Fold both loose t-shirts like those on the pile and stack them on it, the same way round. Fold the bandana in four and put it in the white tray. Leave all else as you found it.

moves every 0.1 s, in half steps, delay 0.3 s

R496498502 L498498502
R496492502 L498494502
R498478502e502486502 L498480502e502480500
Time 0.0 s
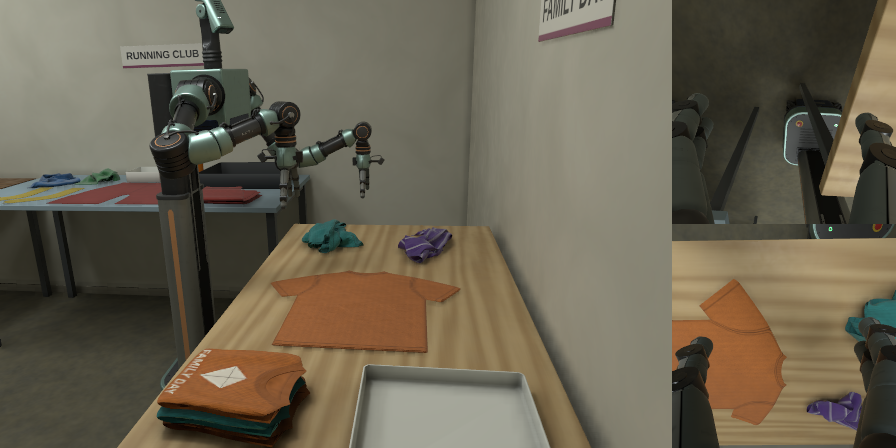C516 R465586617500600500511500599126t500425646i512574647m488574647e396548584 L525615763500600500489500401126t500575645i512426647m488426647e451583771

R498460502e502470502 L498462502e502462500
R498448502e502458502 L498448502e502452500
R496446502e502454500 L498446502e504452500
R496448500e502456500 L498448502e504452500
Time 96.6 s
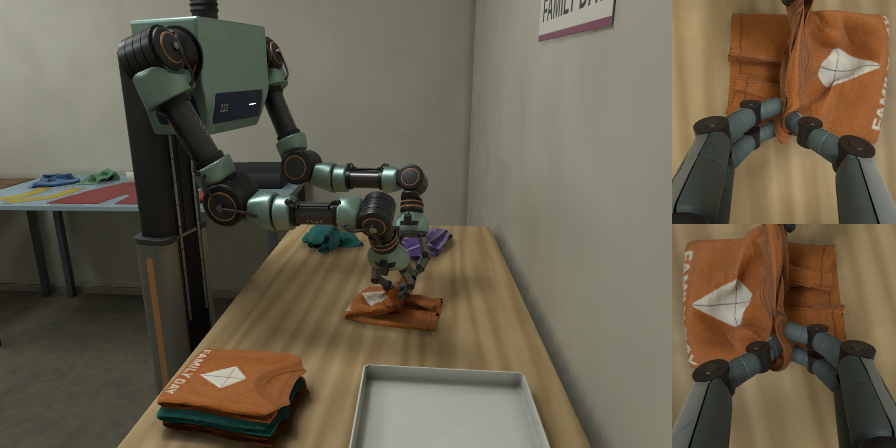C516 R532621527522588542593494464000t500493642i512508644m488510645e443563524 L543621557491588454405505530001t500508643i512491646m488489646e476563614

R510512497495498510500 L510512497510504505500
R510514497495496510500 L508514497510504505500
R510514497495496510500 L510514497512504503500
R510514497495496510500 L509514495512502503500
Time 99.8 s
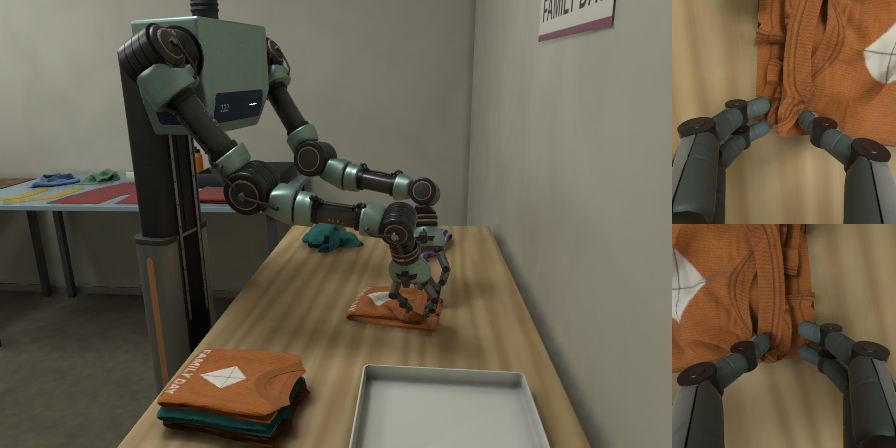C516 R544630523524593529592488463026t500478646i512521647m488521647e454558523 L555630553501593463405512528026t500522646i512479647m488479647e484557609

R515496494496506485500m500501500 L515498496496494485500
R517496494495504489500 L517496494495494487500
R517498496497504492500 L517498496497496492500
R521498494497504492500 L517498496499498494500
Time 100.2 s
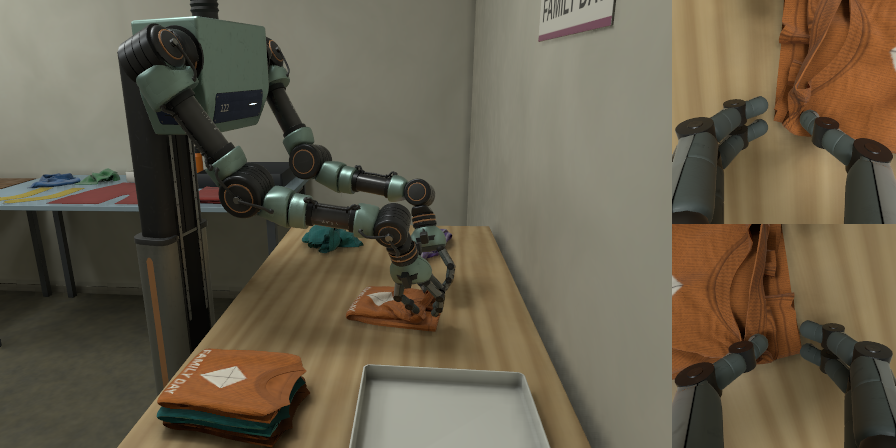C516 R548629521535590524589476460029t500477646i512523647m488523647e451560524 L559629552512591460406523523029t500523646i512478647m488477647e481559609

R519500496499502494500 L517498494499498494500
R519496496499502494500 L515498494497498494500
R515496494497502494500 L515498494497498494500
R511498493497502494500 L512498497499498494500
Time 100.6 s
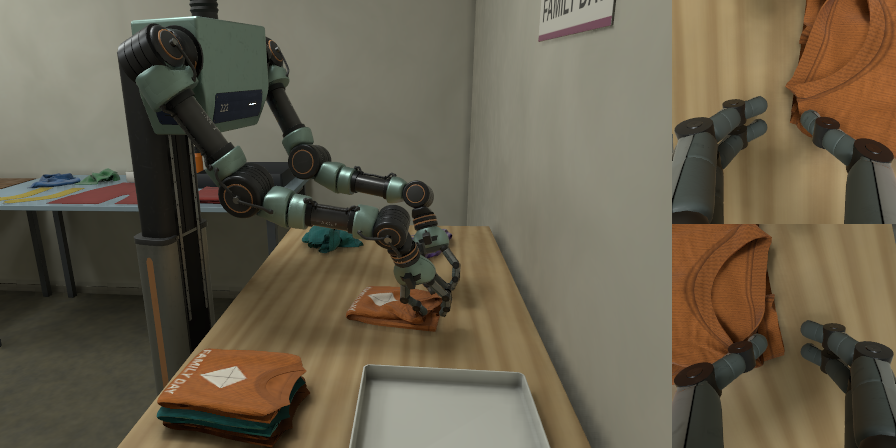C516 R552629520542588521586470458030t500476646i512523647m488523647e451559524 L563629551520589458407530520030t500524646i512477647m488477647e481559609

R507498495499502494500t500498500i500502500m500502500 L512496499499498494500t500502500i500498500m500498500
R501494492 L512492501498498496500
R497488490t500496500i500504500m500504500 L510488505t500503500i500497500m500497500
R496482485 L509482509t500503500i500497500
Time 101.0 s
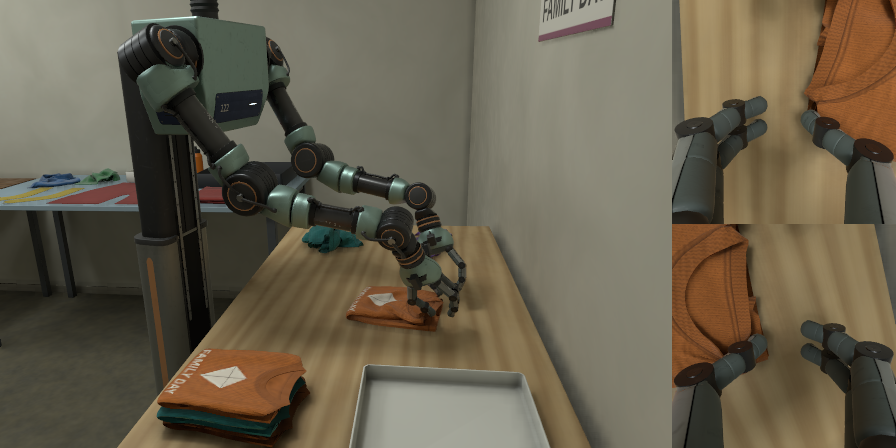C516 R555629519545587519584466458030t500476646i512523647m488523647e453558524 L566629550524587457408534518030t500524646i512477647m488477647e483558609

R494476481t500497500i500503500m500503500 L510476515t500503500i500497500m500497500
R494468477t500498500i500503500m500503500 L510468521t500503500i500497500m500497500
R494464477t500496500i500504500m500503500 L507464525t500503500i500497500m500497500
R495460475m500503500 L507460527t500503500i500497500m500497500
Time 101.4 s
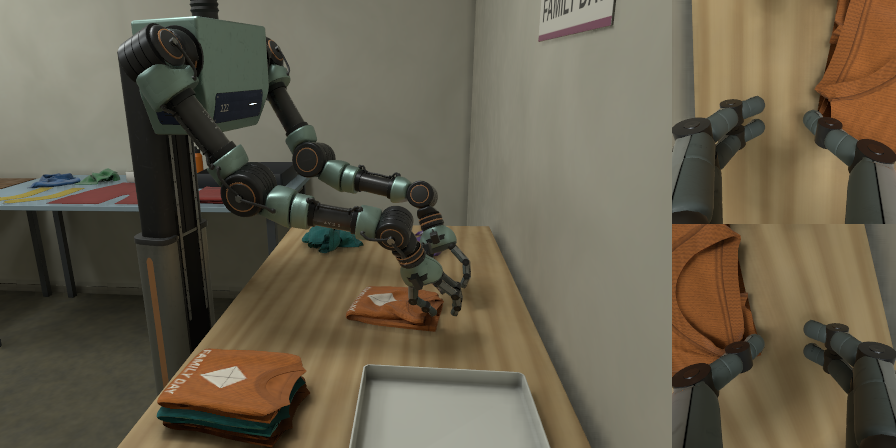C516 R556627516547586519583464457036t500473646i512526647m488526647e452559523 L569628551526586457408536517035t500527646i512475647m488474647e484558609

R493462475 L507462527
R494472481 L504474519
R497488494 L499488508
hold
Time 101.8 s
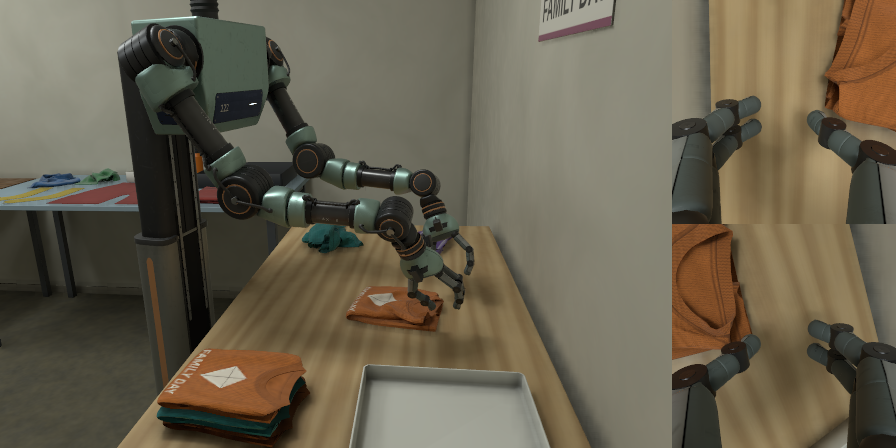C516 R555621511547586518583464457043t500469646i512530647m488529647e451559521 L571621555526586457408536517042t500530646i512471647m488471647e483559612

hold
hold
hold
R500498500 L500498500
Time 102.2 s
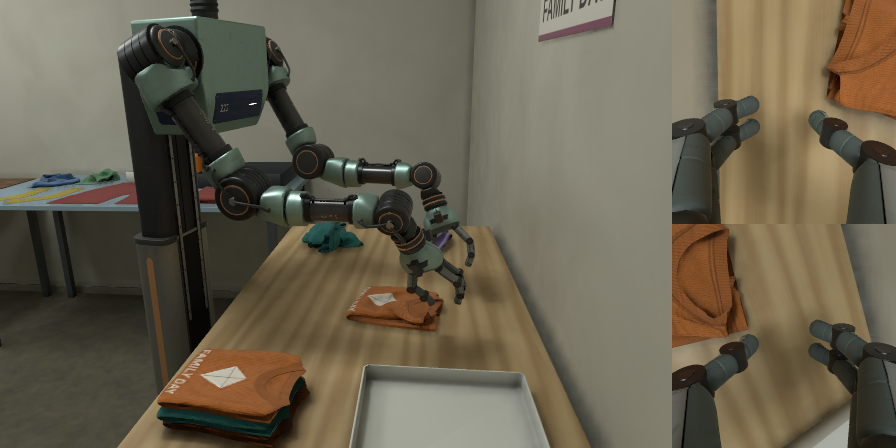C516 R555618509547586519583464457045t500468646i512531647m488530647e450560520 L572618558526586457408536517044t500531646i512470647m488470647e483559613

L502498498
R500498500
hold
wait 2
R494498503504508504500 L492498501499492506500
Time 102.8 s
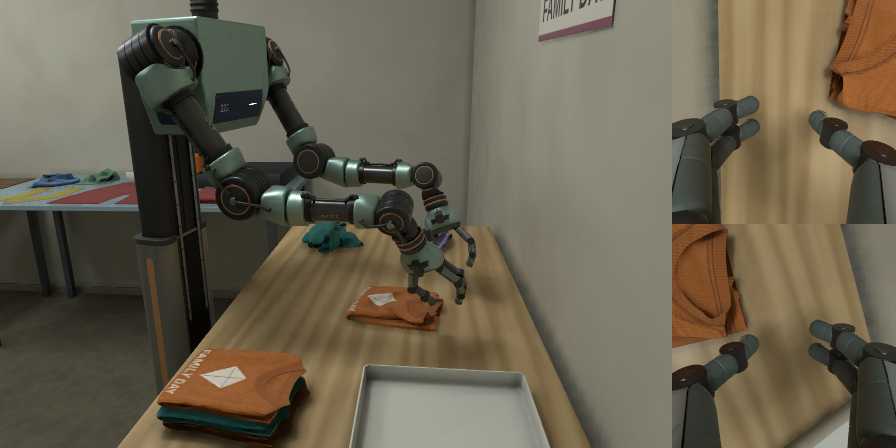C516 R555618509547586518583464457045t500468646i512531647m488530647e451559519 L573618557526586457408536517044t500531646i512470647m488470647e484559613

R489500507509516509500t500501500i500499500 L488500503497484512500
R487502509513522511500 L486502502496478516500
R487504509513524511500 L486504502498476518500
R487504509513524513500 L484502500498476520500
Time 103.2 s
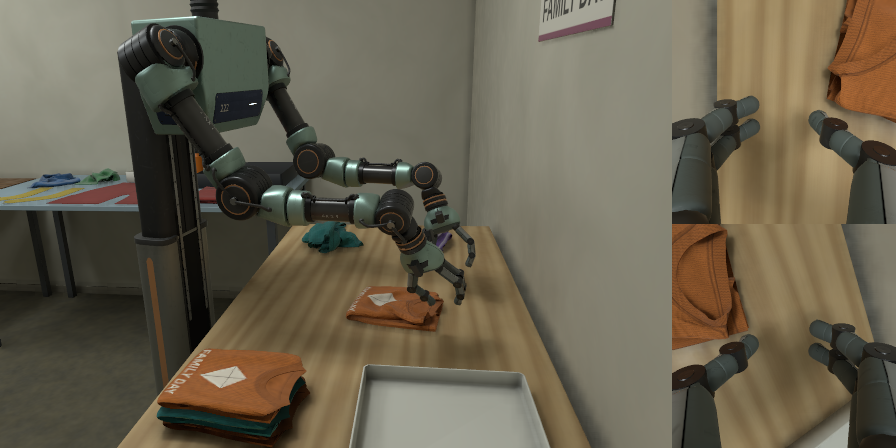C516 R555618509546587518582466453045t500468646i512531647m488530647e451559520 L572618557525587457407534514044t500531646i512470647m488470647e484559613

R485502506515526514500m500499500 L482502502498474520500
R485502506515528514500 L481504504498474520500
R483504508514528516500 L481504504498472520500
R483504510514528516500 L481502504500470522500
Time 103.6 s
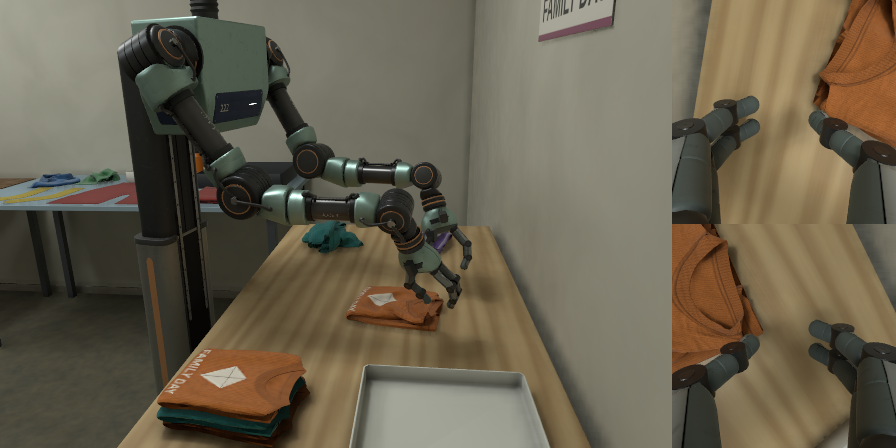C516 R552619511542589519576477439044t500469646i512530647m488530647e451559520 L569619558521589459403523499044t500531646i512470647m488470647e483559612

R483502508514530516500 L480504502500470522500t500499500i500501500
R483504508512530517500 L480504502500470520500
R483504508512532517500 L479506504500468520500
R481504508512532517500 L479504506502468522500
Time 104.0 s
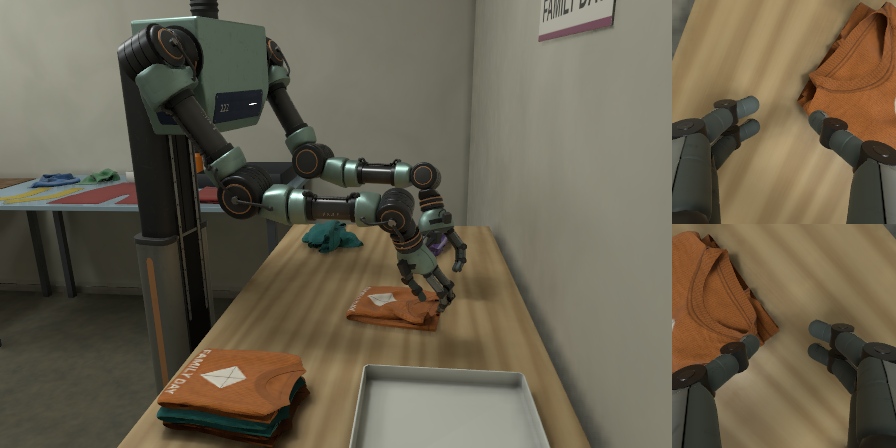C516 R549620512536591521561494421044t500469646i512530647m488530647e451559521 L565620558515591462403506476044t500531646i512470647m488470647e483559612

R481506508512532517500t500501500i500499500 L479504504502468522500m500501500
R481506508512532519500 L479504504502468520500
R483504508510532519500 L479506504502468520500
R481504510510532517500 L479506504504468521500
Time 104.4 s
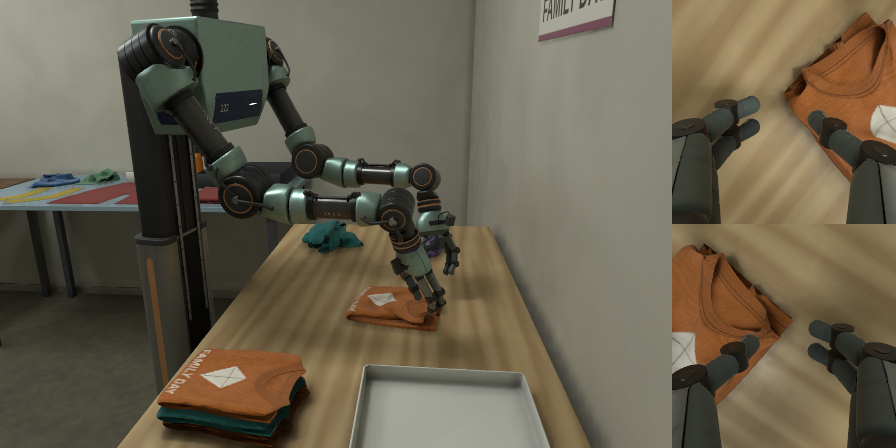C516 R546621514530593521544506411044t500469646i512530647m488530647e452559521 L562621559510593465410493457043t500531646i512471647m488470647e483559611

R483506510508532517500m500499500 L481504504504468519500t500499500
R481506508508532517500 L481504506506468519500
R483504506506530517500 L481506506506470519500
R483506506506530517500 L481506504504470517500
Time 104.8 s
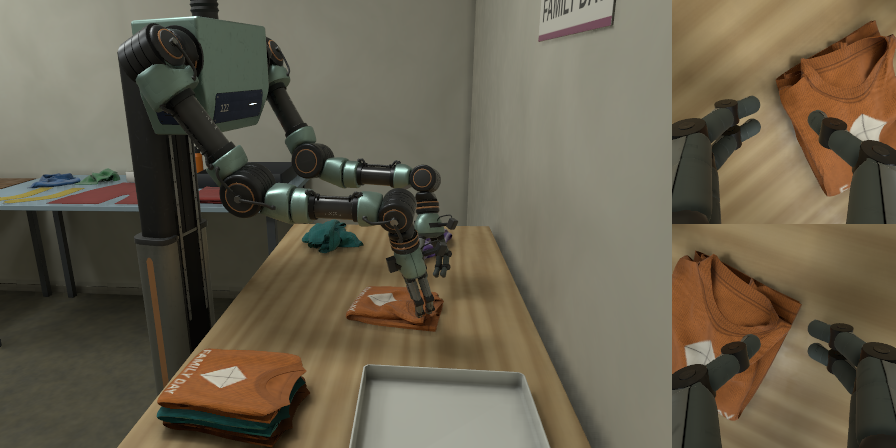C516 R542623515522595523518519403043t500470646i512529647m488530647e452559522 L557623560503595469427481435043t500531646i512471647m488471647e483559610

R483504508506528517500t500501500 L481504504504472515500i500501500
R483504506504528515500 L483504504506472515500
R485504506504526515500 L483504504506474515500
R485504506505524513500 L485504504505476513500
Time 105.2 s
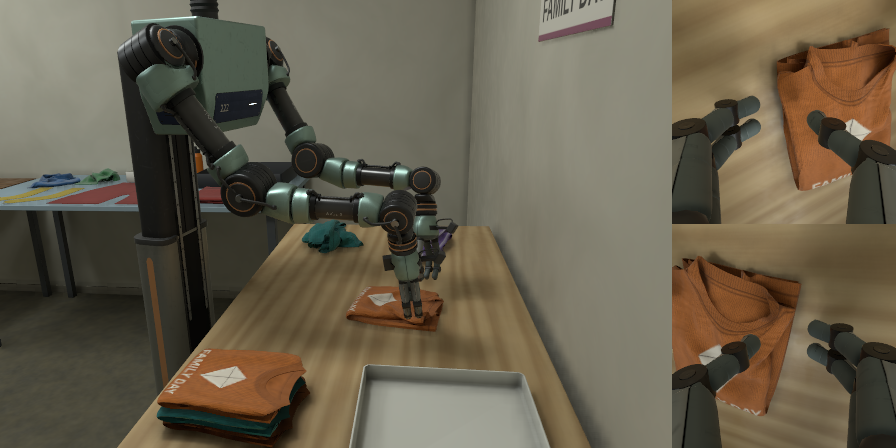C516 R539625517516596523496524403042t500470646i512529647m488529647e453558522 L554625561498596472443475421042t500530646i512471647m488471647e483558610

R489504505503522510500 L486504502505478511500
R493512509501514508500 L488512497
R499520514 L491520489502496502500
R502524516 L494524485
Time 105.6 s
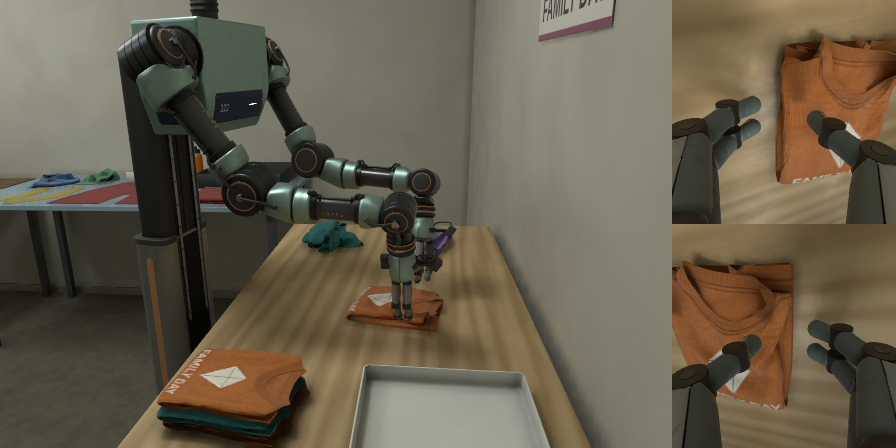C516 R536626518510596525473526407041t500471646i512529647m488529647e453558522 L551626561493597475464474410041t500530646i512472647m488471647e483558609

R504526517 L492526485
R504526517 L492526485
R502524516 L492524485
R501516512 L495516489
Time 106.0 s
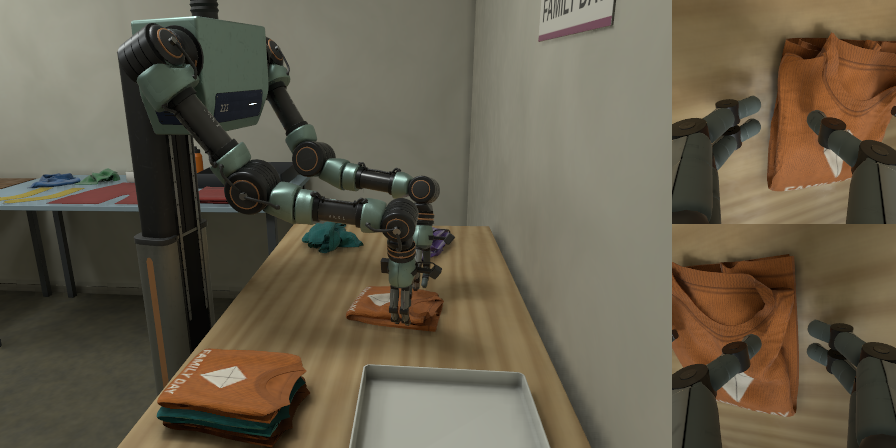C516 R536631521508597524468526409041t500471646i512529647m488529647e455557523 L549631559491597476468474409041t500530646i512472647m488471647e484557608

R499508506t500501500i500499500m500499500 L496508496t500499499i500501499m500502499
R500502504t500505499i500496499m500497499 L498502500498500500500t500498500i500502500
R500500504502500498500t500503500i500496500m500497500 L496500500t500499500i500501500
Rt500506499i500495499m500496499 L496498500498500502500t500495499i500504499m500504499
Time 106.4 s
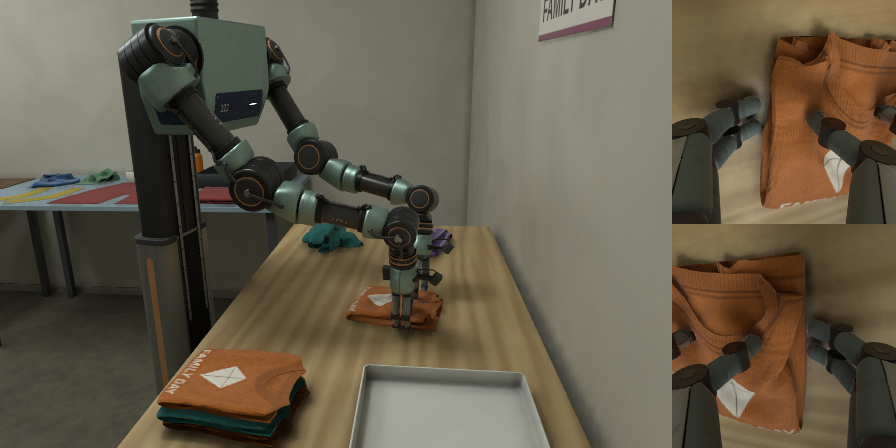C516 R537635523508597524468526409041t500471646i512529647m488529647e457556523 L548635556491597476468474409041t500530646i512472647m488471647e485556606

R498498502502500498500t500501500i500497500m500497500 L496498498498500502500t500497500i500503500m500503500
R498498504502500498500t500504499i500497499m500497499 L498498498496500500500t500494499i500505499m500504500
R498498504504500498500t500510497i500492498m500493498 L496500498496500500500t500486496i500511497m500510498
R500498504t500516495i500488497m500488497 Lt500478491i500518494m500517495
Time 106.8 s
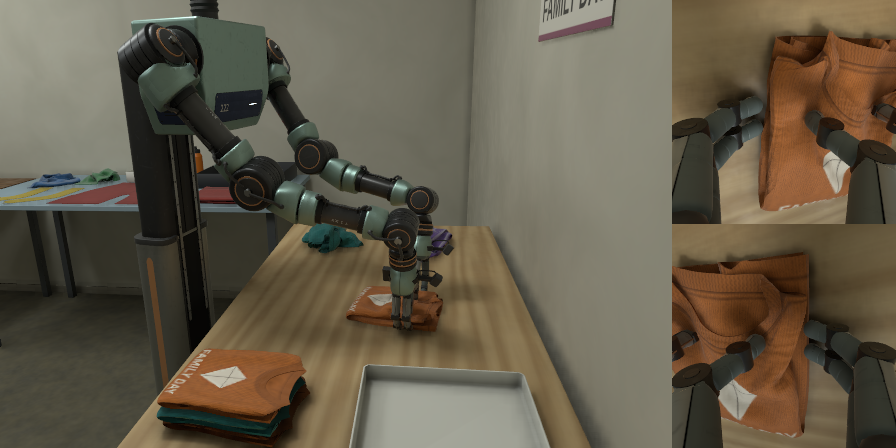C516 R537636524509596525468527409033t500475645i512525646m488526646e457555523 L548636556491596475468473409035t500526645i512474646m488474646e486555606

R500498504504500498500t500518493i500486496m500486496 L496498498498500502500t500479492i500517495m500517495
Rt500514495i500488497m500488497 L498498498496500502500t500487496m500511497
R498500502504500498500t500507498i500493498m500493499 L498498500496500502500t500497501i500503501m500504500
Rt500502501i500497500m500499501 L498498500496500502500t500500501i500501501m500501501
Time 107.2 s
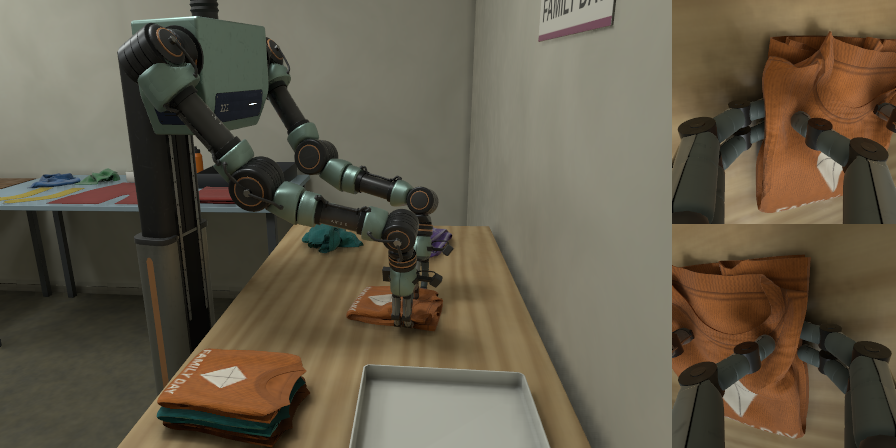C516 R537636525509596528469529410014t500486642i512517644m488517644e457556523 L548636555491596473468471410008t500511640i512487643m488485643e485556607

R498498502504500498500t500501501i500499501m500501502 L496498498496500502500t500501501i500500501m500500501
R500498504504500498500t500498502i500501502m500502502 L496498498496500502500t500503502i500498501m500499501
R498500504504500498500t500495502i500503502m500504502 L496500498496500502500t500506503i500496502m500497502
R500500504506500499500t500493503i500504502m500504502 L498500498494500501500t500508503i500494502m500496502
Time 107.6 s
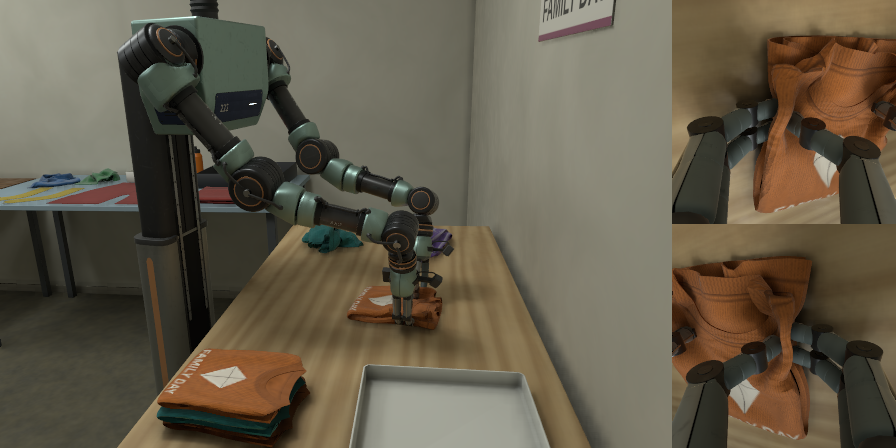C516 R537636525510595530469532410004t500490642i512512644m488511644e457556522 L548636555489595470469468411003t500509641i512490644m488488644e486555607

R498500504506500499500t500495502 L498498498494500501500t500505503i500496502
R500500502506500497500t500497502i500502501 L496498500494500501500t500503502i500498501m500499501
R498500504506500497500t500501500i500499500m500499500 L496498500494500503500t500499500i500501500m500502500
R498498504508500497500t500508497i500494498m500495498 L496498500492500503500t500491497i500507498m500507498
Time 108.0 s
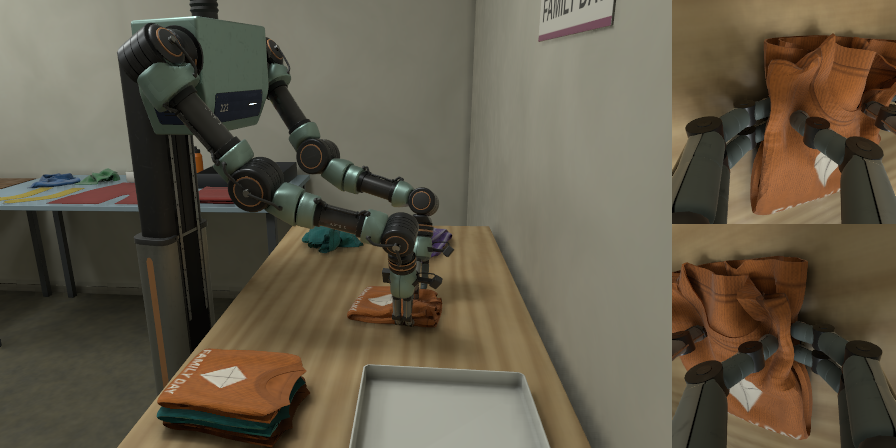C516 R538636526511593534469536412012t500485644i512514646m488514646e457555521 L547636554488593466469464412013t500515644i512486646m488485646e487555608

R498498504508500497500t500514494i500489496m500490496 L498498498492500503500t500484493i500512496m500512496
R500498502508500497500t500520490i500484493m500485494 L498500498492500503500t500481491i500515494m500515494
R500500502508500497500t500516492 L498498498492500503500t500486493
Rt500513494i500489496m500489496 L496498500494500501500t500489495i500509497m500510497
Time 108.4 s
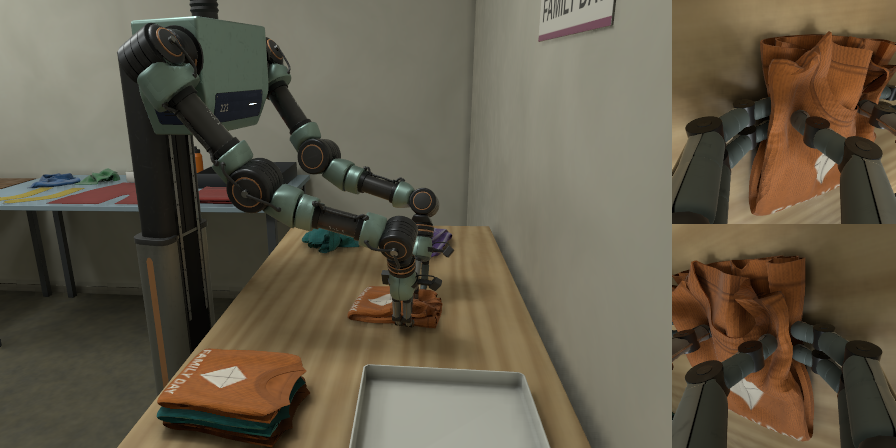C516 R538636526513592538470540413012t500485645i512514646m488514646e456556520 L547636554487592462470460413011t500515645i512486646m488486646e487555609

Rt500512495i500491497m500491497 L498498500t500491496i500507498m500508497
Rt500511495 Lt500492497i500506498m500507498
Rt500514493i500489496m500489496 Lt500489495i500508497m500509496
R498498502t500518490i500486494m500486494 Lt500482491i500514494m500515494
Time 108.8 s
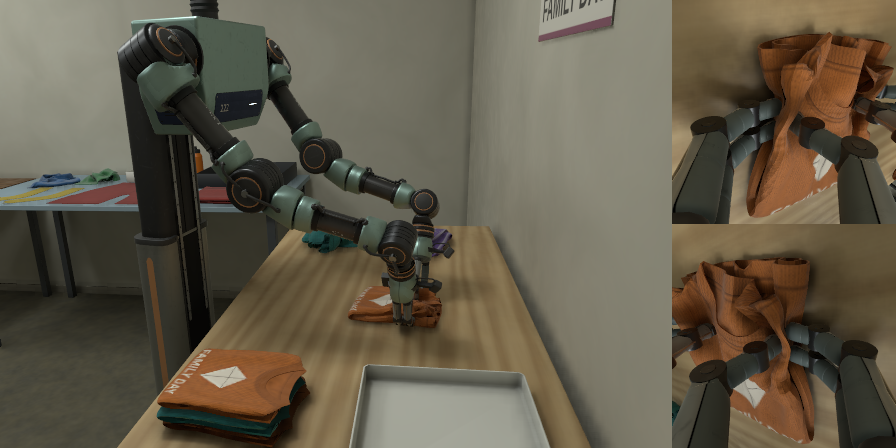C516 R538636527514589543471545416002t500491643i512509644m488510644e457555518 L547636553485589457471455416002t500509643i512491644m488490645e488555610

Rt500519490i500485494m500485494 Lt500480489i500515493m500516493
Li500515493
Ri500485493 Li500515493
Rm500484493
Rt500520489
hold
hold
hold
hold
L496500502
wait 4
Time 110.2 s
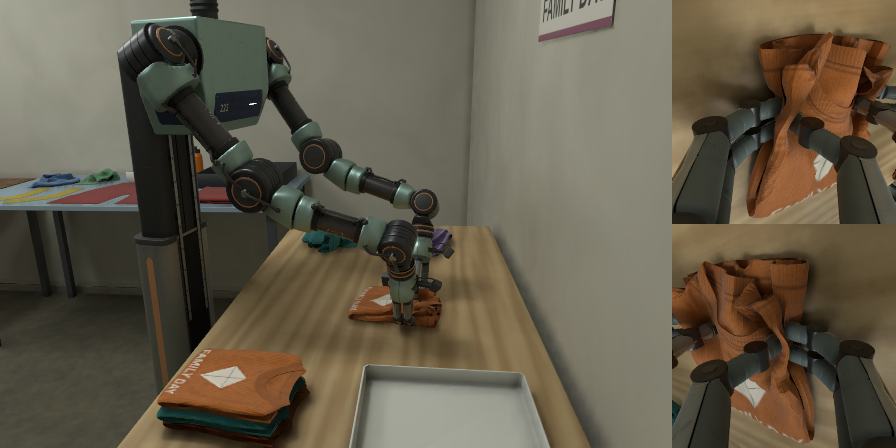C516 R538636527514589543471545416001t500491643i512508645m488509645e457555518 L547636553485589457471455416001t500509643i512491645m488491645e488555610

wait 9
R498492500 L498492502
R498488500 L498488502
R498486500 L498486502
R496486502 L498484502
R496484500 L498484502
R496484500 L500484502
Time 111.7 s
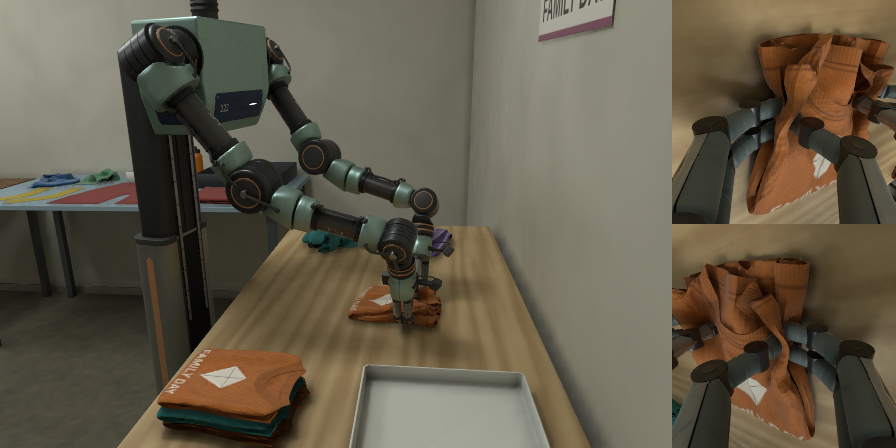C516 R538635527514589543471545416001t500491643i512508645m488509645e456556519 L547635553485589457471455416001t500509643i512491645m488491645e488556610

R498484498 L498486502
R498486500 L500484502
R498484500 L498486502
R496486500 L498484502
